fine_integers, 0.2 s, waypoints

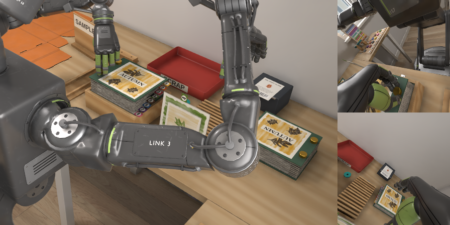R 447 -356 1105, 0 1 -100, 100 -1 0, 96, tips 15 -12 123, 21 106 124, 4 106 125, -13 107 122, -28 104 102. L 427 77 914, 1 -1 -100, 67 74 0, 15, tips 15 -32 125, 24 -63 126, 6 -60 126, -10 -40 66, -21 -39 60. Base. Camera -381 -715 1632, 66 43 -62, 59 -80 7
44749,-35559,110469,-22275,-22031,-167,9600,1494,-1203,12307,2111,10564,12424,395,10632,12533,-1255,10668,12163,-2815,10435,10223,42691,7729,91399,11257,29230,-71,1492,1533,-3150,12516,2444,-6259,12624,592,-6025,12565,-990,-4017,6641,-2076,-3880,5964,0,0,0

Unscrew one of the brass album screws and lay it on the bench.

44747,-35542,110474,-22272,-22033,-163,9600,1492,-1200,12307,2112,10562,12425,393,10631,12533,-1256,10666,12164,-2816,10434,10224,42691,7740,91208,11005,29338,-60,0,1533,-3550,12417,2344,-5859,12524,592,-5925,12465,-1004,-4102,6605,-2041,-3882,5960,-14,1,1
